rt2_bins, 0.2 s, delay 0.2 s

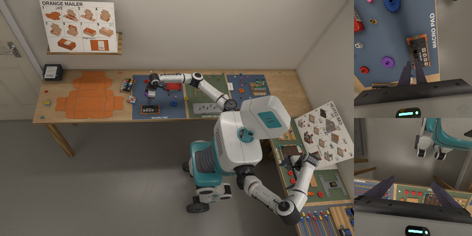R 303 -217 1064, 0 0 -100, 0 100 0, 128. L -468 454 879, -13 1 -99, -8 -100 0, 14. Base. Camera -496 -582 2394, 13 50 -86, 99 -8 10

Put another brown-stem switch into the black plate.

0 128 128 128 128 128 128 0 123 126 121 129 128 130 254 128 128 128
